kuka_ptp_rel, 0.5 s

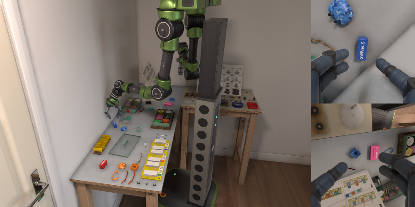R joints 56 -6 126 -6 -101 -163, 253 -473 251, -9 33 -94, -24 91 35, 48, tips 0 -33 145, 12 32 146, -12 32 147. L joints -10 2 87 -37 -71 -113, 516 206 87, 1 1 -100, 64 77 1, 42, tips 0 29 146, 12 -30 146, -12 -30 147. Torso joints 832. Base. Camera -421 1431 893, 40 -81 -42, -90 -43 -1

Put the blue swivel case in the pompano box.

R: PTP_REL {A1 0.19, A2 -0.09, A3 0.13, A4 0.11, A5 0.00, A6 -0.14}
R: GRIP(48.4)
L: PTP_REL {A1 -0.20, A2 1.37, A3 -9.30, A4 -2.17, A5 6.22, A6 5.47}
L: GRIP(28.9)
L: SET_thumb({thumb_x 0.0, thumb_y -6.6, thumb_z -2.1})
L: SET_index({index_x 0.0, index_y 4.6, index_z -1.0})
L: SET_middle({middle_x 0.0, middle_y 5.8, middle_z -1.0})
